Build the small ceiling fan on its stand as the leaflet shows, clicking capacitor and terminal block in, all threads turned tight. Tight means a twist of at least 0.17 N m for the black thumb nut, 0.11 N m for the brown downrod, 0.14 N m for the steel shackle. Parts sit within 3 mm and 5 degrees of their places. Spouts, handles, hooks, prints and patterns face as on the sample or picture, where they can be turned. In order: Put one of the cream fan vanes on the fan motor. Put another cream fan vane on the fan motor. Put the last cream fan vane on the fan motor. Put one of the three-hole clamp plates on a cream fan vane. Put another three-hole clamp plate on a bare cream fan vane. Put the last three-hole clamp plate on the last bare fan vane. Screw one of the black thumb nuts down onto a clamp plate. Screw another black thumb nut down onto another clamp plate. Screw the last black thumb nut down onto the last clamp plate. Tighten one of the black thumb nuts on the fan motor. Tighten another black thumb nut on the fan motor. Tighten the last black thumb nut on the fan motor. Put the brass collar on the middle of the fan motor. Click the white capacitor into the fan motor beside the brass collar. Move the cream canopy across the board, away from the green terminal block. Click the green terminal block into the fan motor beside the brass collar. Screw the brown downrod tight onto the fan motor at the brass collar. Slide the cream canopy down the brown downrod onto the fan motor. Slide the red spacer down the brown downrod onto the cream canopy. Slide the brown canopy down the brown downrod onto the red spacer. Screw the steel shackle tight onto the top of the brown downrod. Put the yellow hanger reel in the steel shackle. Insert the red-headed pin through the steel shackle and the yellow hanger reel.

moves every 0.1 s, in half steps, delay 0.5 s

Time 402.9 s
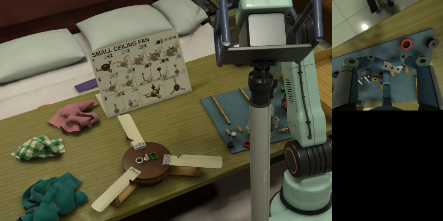C540 R568801570500600501413500549023t500482631i517507632m481509632e579664527

R388478453499502502500
R388480451499504502500
R386484452
R386488452499502502500
R386490450497502501500m507499497
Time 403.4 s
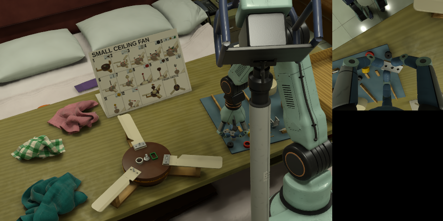C540 R539793557500600501414500552023t500482631i517507632m481509632e571661517

R386494450497504501500
R385498449
R385500449499502502500i494499497
R386504452499504502500
R389506453
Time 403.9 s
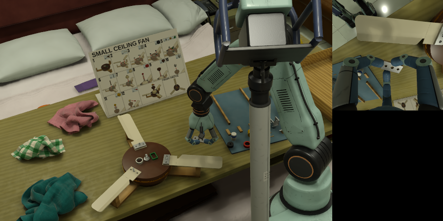C540 R509789544501600501416500554023t500482631i517507632m481509632e560664513

R390506451499502504500
R398504454499502504500
R407504458499502502500
R423506467499504502500
R440510473
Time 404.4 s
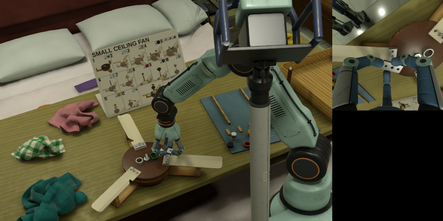C540 R479789530501600500418501557022t500482631i517507632m481509632e542672511

R465516486
R487520495
R498516499
hold
hold
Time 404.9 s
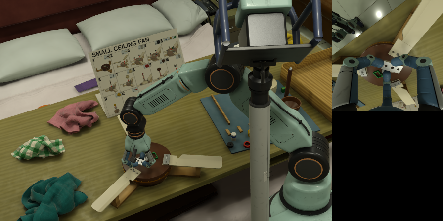C540 R456790519500600499419500559022t500482631i517507632m481509632e528683507

R500500500
hold
hold
hold
R500502500502508505500
R498504499503516508500
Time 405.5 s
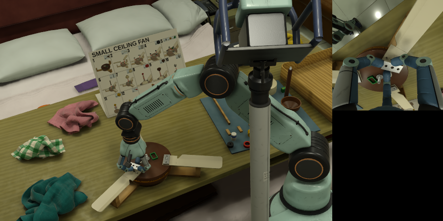C540 R454793519499600499419500559022t500482631i517507632m481509632e526685507

R499504497503520510500
R497506497503518510500
R499508497502510505500
R500508500
R500508500
R500510500m506498497
R500510500
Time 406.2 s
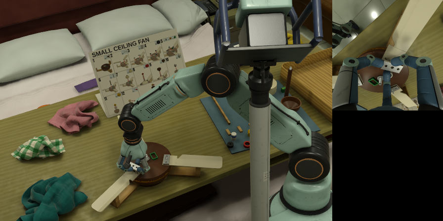C540 R453794518493600501427494568022t500482631i517507632m481509632e528683506

R502512501
R502510501
R500508500
R500506500
R500506500
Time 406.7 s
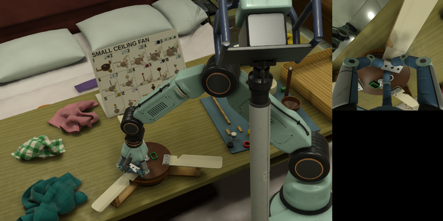C540 R453797518492600502428493570022t500482631i517507632m481509632e527684506

R500506500
R500504500i494500497m506499497
R500502500
hold
hold
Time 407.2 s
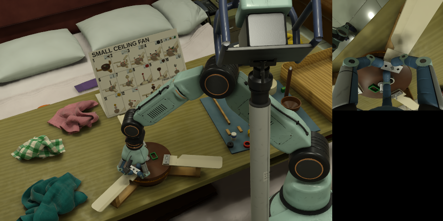C540 R453799518492600502428493569022t500482631i517507632m481508632e526685506

Ri495500498m505499498
Ri498500499m502500499
Rt500499500i501501500m499501500
Rt500496500i503502500m497502500
Ri504502500m496502500
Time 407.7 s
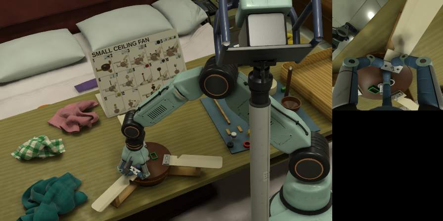C540 R453800518492600502428493569022t500482631i517507632m481508632e526685507

Rt500496500i504502500m498501500
Rt500497501i502503500m500501500
Rt500498502i501503501m501501501
hold
Rt500499501m501501500
hold
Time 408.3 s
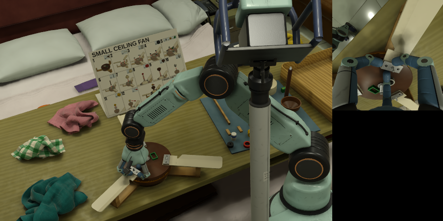C540 R453800518492600502428493569029t500479631i519509632m478510632e526685507

hold
R502480501
R507462503500498500500
R535458516500488500500
R565466531501478498500
R591472541501474496500
R604476546501472496500
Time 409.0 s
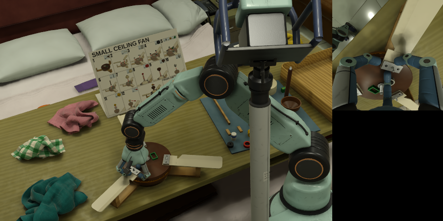C540 R453799518492600502428493569032t500476632i521512633m479512632e526684506

R610478549501472496500
R611478551501472496500
R611478551501472496500
R609478550501472496500
R610478549501474496500
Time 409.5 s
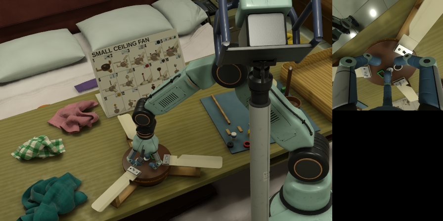C540 R469790525493600502418493557032t500476632i521512633m479512632e541672509

R612480549501474496500
R611484551501472496500
R611488551501472496500
R611494551501472496500
R614500550501474496500
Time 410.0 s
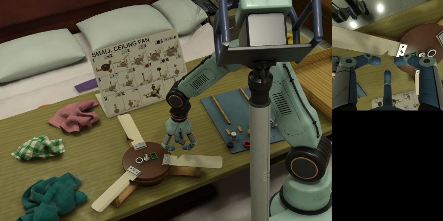C540 R499784539494600502406493533032t500476632i521512633m479512632e561662511

R614506550501474496500
R613510552501472496500
R613514552501472496500
R611520551501472496500
R609528550501472496500
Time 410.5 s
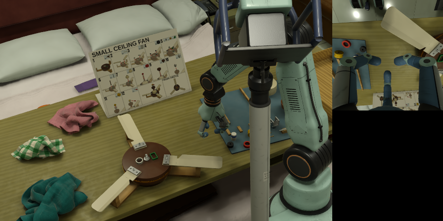C540 R529781553495600501400494508032t500476632i521512633m479512632e576657509

R611532551501472496500
R609536550501474496500
R607538550501474496500
R608538548501472496500
R609538550501472496500
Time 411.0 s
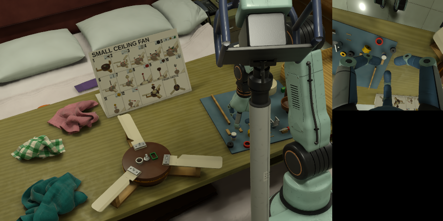C540 R558785566496600501402496482032t500476632i521512633m479512632e581658514

R609538550501472496500
R608538548501472496500
R601536545501474496500
R589534540501474496500
R575532534501472496500
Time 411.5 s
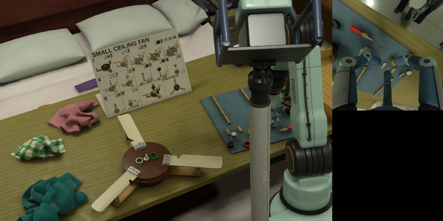C540 R587794579497600501409498458032t500476632i521512633m479512632e588664529

R558528528501474498500
R535526516501482498500
R515524506501490498500
R504516501
R499508502
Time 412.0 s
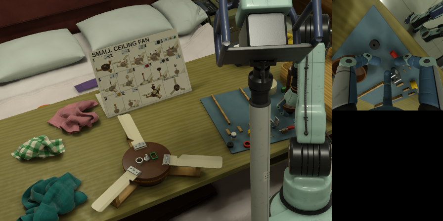C540 R614804591499600501423499436032t500476632i521512633m479512632e600673542

hold
R500502500
hold
hold
hold
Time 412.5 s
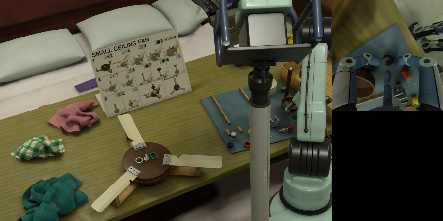C540 R620809594499600501431500427032t500476632i521512633m479512632e603677547

R500506500
R500514500498498499500
R500520500
R500520500
R500514500
R500510500
hold
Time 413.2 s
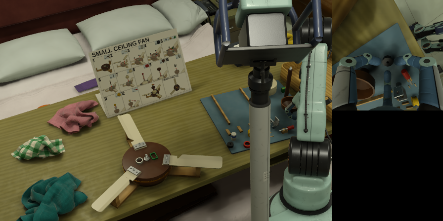C540 R620811594500600501431500427032t500476632i521512633m479512632e603678548

hold
hold
Rt500505500i496498500m504498500
hold
Rt500505500i496497500m504498500
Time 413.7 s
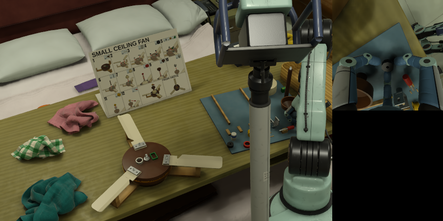C540 R620815594500600500432500427032t500476632i521512633m479512632e603681550

Rt500504500i496497500m504498500
Ri496497500m504498500
Rt500500499i497499498m503499498
R500502500t500503497i493496495m506496495
Rt500506495i490494492m510494492
hold
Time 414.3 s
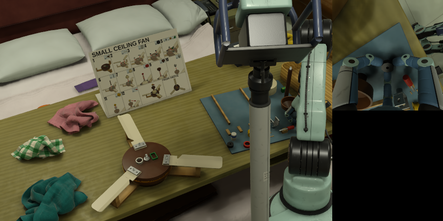C540 R620815594500600500432500427024t500480633i517510633m483510633e603681550

Rm509495495
hold
hold
R500478500t500504498i494497497m505497497
R494458498501498498500
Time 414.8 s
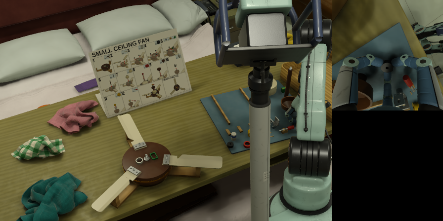C540 R620815594500600500432500427020t500481632i515509632m485509631e603681550

R473444487500488500500
R444442478500476500500
R415452466500468500500
R395468456500464500500i494496496m506496497
R388474453499462502500t500505497i493496495m507495496
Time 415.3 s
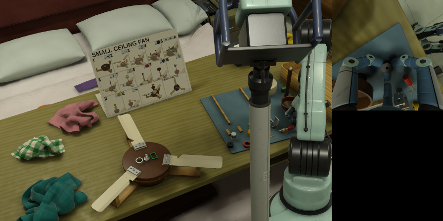C540 R620812594500600500432500427021t500481632i515509632m485509631e602678547

R386476452497462501500t500506496i492495494m508495495
R385476454497464501500i491495494
R385476454499464502500m508495495
R386478452499462502500t500506497i492495495
R386482452499462502500
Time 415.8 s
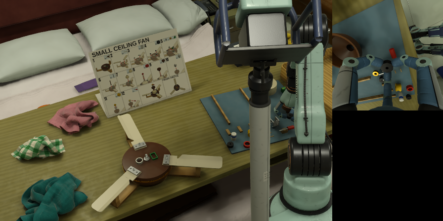C540 R600800585501600501453501412021t500481632i516509632m484509632e590667533

R381486452499462502500
R384488451497464501500
R384490451497464501500
R381494452499464504500
R383498453499464504500
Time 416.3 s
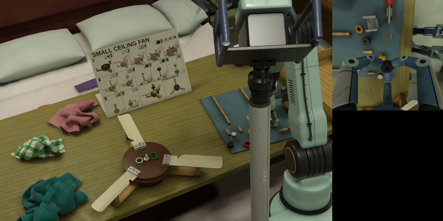C540 R570793572501600501487501401020t500481631i515509631m484509631e580661521

R380500450499462502500
R380504450499462502500
R382506450497464501500
R381508452497464501500
R383510453499464502500
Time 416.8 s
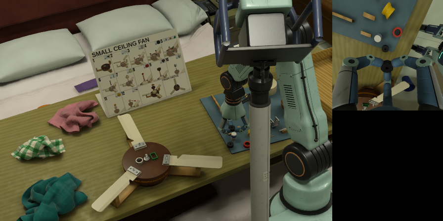C540 R539791559500600501521501402020t500481631i515509631m484509631e571661516

R389510453499462502500
R401508458499462502500i492494495m508494494
R417506466497464503500
R431506472497464501500
R452504481499466502500
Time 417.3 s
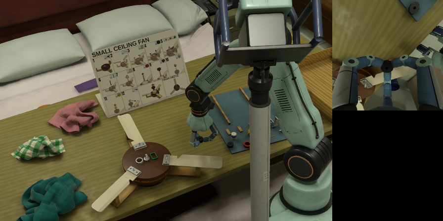C540 R507791545501600500553500415020t500481631i515509631m484509631e555666515

R469504485499470502500
R485502494499480502500
R492500499499490502500
hold
hold
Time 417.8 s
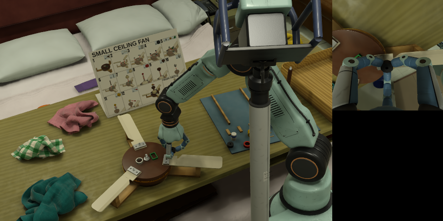C540 R484793535501600500579499438020t500481632i515508631m484508631e543673514

R500500500500500500500
hold
hold
R503504499503500503500
R505508498505500504500
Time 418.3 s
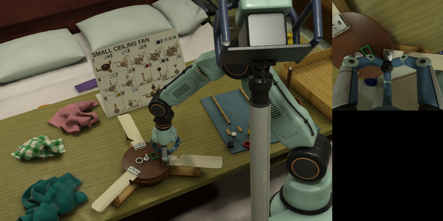C540 R481793534500600499586500449020t500481632i515508631m484508631e542673513

R503508497503500503500
R500508500
R499508502
R500508500
R500508500
R500510500
R500508500
